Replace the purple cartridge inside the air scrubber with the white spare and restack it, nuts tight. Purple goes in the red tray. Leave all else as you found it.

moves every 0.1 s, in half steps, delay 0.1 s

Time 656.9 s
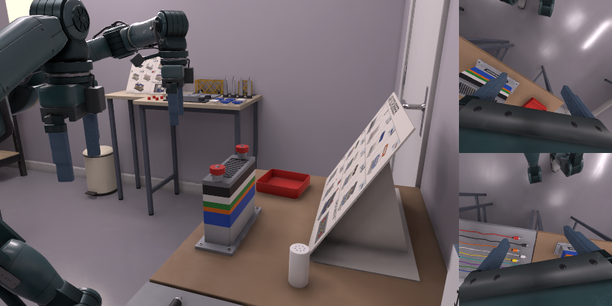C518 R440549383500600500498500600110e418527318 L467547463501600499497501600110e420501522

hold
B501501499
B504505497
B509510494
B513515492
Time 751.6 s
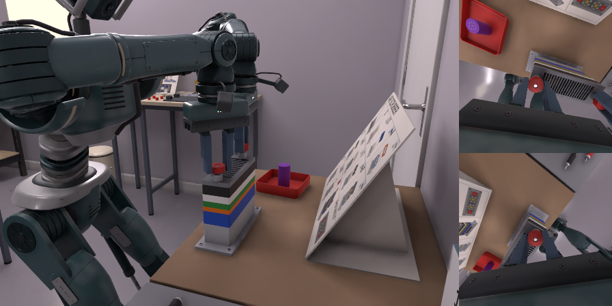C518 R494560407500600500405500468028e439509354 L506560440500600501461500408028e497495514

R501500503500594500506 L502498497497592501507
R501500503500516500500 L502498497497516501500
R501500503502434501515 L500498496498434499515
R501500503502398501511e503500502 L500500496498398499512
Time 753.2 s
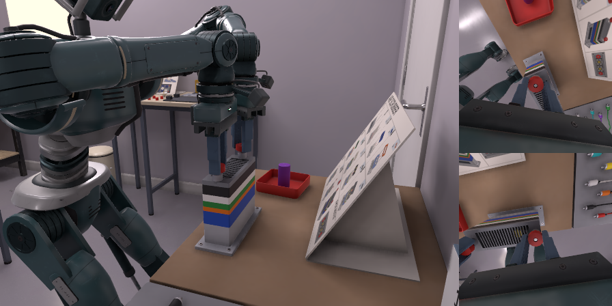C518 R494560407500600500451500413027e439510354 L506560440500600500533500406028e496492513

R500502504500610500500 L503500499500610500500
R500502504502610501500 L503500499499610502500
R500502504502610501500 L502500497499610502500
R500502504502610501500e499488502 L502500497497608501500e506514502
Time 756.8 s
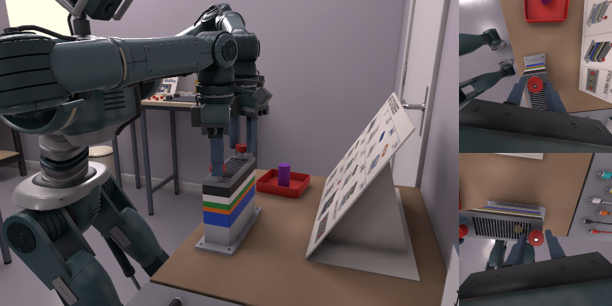C518 R494561407500600501514501401035e440511354 L506560439500600500583500445034e494488512

R500500500499566502500 L500502500500568500500
R499500502500602500500e499488502 L502502501500604500500
R499500502500610500500 L503502499499610502500
R501500503502612501500 L503502499499610502500
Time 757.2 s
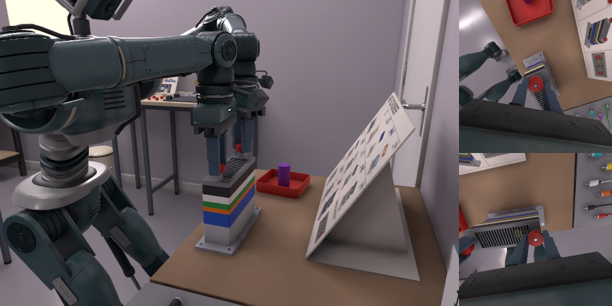C518 R494561407501600500452500412029e439510354 L506560440500600500534500406028e496492513

R501500503502612501500 L503500499500610500490
R501500503502610501500e499490502 L501500498500612500500
R501500503502610501500 L502500497500612500500e506518502
R501500503502612501500 L502502497499612502500
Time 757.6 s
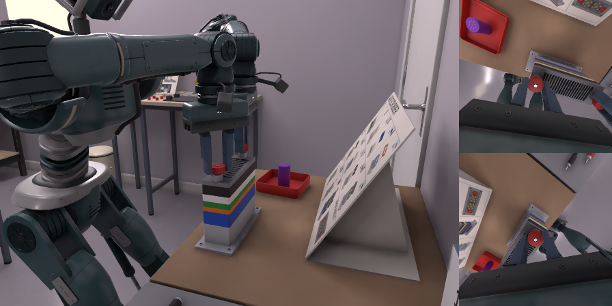C518 R494561407501600500403501477029e439508354 L506560440500600500453500412028e498497514

R501500503502596501506 L502502497499596502506
R502500504502518501500 L502500497498518499500
R502500504502436501514e502498501 L500500496498436499515
R502500504502400501511 L500500496498400499511
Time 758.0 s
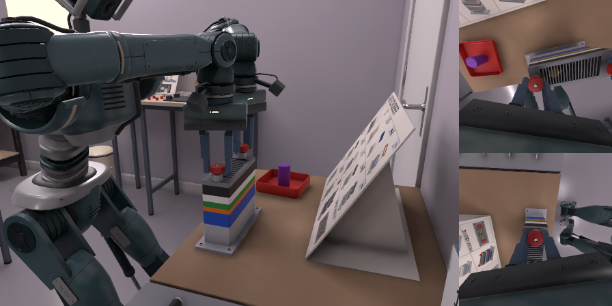C518 R494561407500600500400500492038e439508354 L506560440500600500440500420037e499498514

R500500500500392500500 L501500498500392500500e490478496
R498500499501390498500 L502500501500392500500
R498500499500392500500 L500500500501392498500
R500500500500392500500 L499500502500392500500
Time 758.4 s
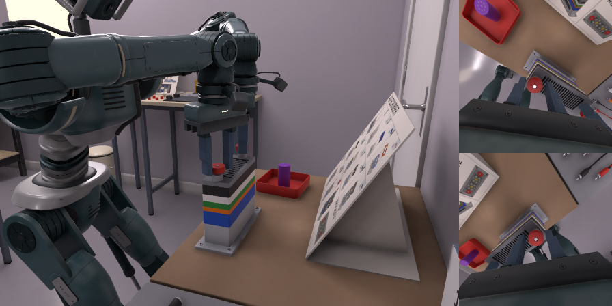C518 R494561407500600501431501427040e439509354 L506560440500600500509500400039e497494514

R502500501500390500500e501506498 L500500500500392500500
R500500500500392500500 L500500500500390500500
R500500500501400498500 L500500500500398500500
R500500500501438498500 L500500500500438500500
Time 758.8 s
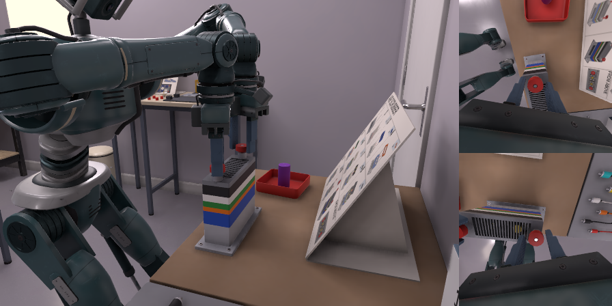C518 R494561407500600501516501401040e440511354 L506560440500600499585500447039e494489512

R500500500500478500500
L500500500500498500500
hold
R500500500500510500480 L500500500500508500481
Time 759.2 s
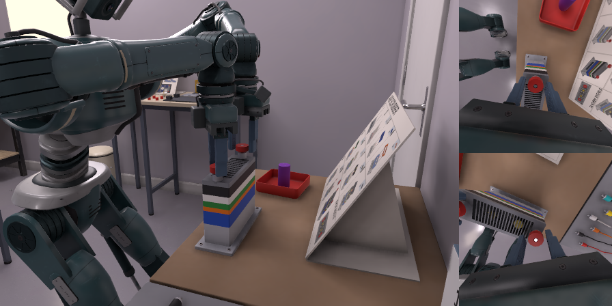C518 R494561407500600501525501403040e440512354 L506560440500600499589500455039e494488512

R500500500500548500500e499490502 L500500500500546500500
R500500500500588500500 L500500500500588500500
R499500502500604500500 L502500501500606500500
R499500502500608500500 L503500499500608500500
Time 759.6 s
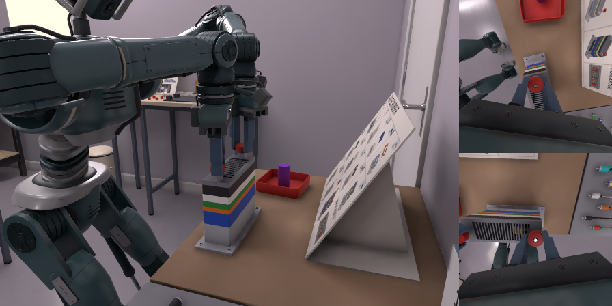C518 R494561407501600500480501402028e440510354 L506560440500600500560500420029e495490513

R499500502500608500500e499490502 L503500499500608500500
R500500504502608501500 L501500498500608500500e506516502
R500500504502608501500 L501500498500608500500
R500500504502608501500 L502500497499608502500
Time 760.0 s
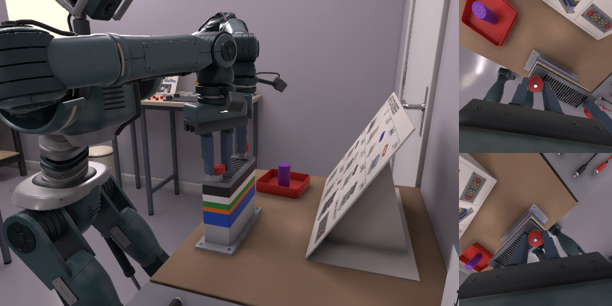C518 R494561407501600500414501449028e439509354 L506560440500600500481500402029e497495514

R500500504502608501500 L502500497499610502500
R501500506502594501507e501488503 L502500497500594500506
R501500506502516501500 L500500496498516499500
R502500504502434501515 L500500496498434499514
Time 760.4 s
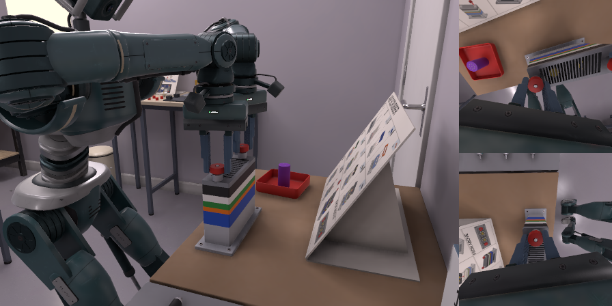C518 R494561407500600500401500516028e439507354 L506560440500600500423500436029e499499515

R501500503503396499512 L500500496498398499511
R500500500501390498500 L501500498500390500500
R498500499498392499500e500502500 L500500500500390500500e489474495
R500500500500392500500 L500498500500392500500
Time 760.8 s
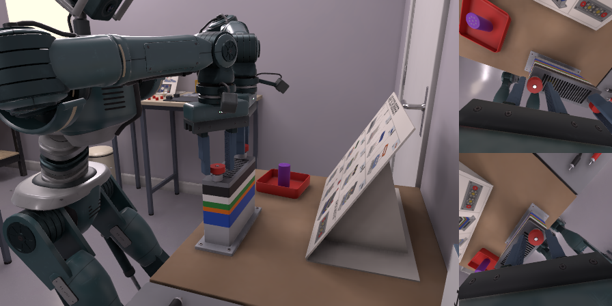C518 R494561407500600500424500435040e439509354 L506560439500600500499500400040e497495514

R500500500500392500500 L499500502500392500500
R501500498500392500500 L500500500500392500500
R500500500501390498500 L500500500500392500500
R500500500501406498480e498502499 L500500500500406500480
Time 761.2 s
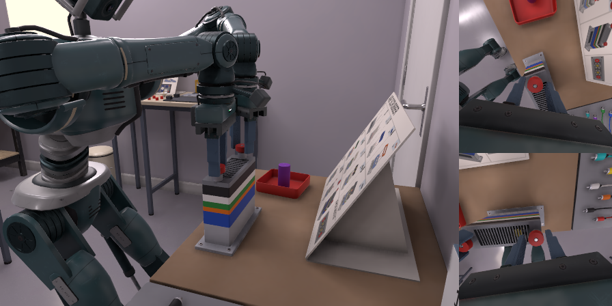C518 R494561407500600500487500401040e440511354 L506560439500600499565499424040e495491513

R500500500500484500500 L500500500500484500500
R500500500500566500500 L500500500502566501500
R499500502500602500500 L502500501500602500500
R499500502500610500500e499490502 L502500501500610500500
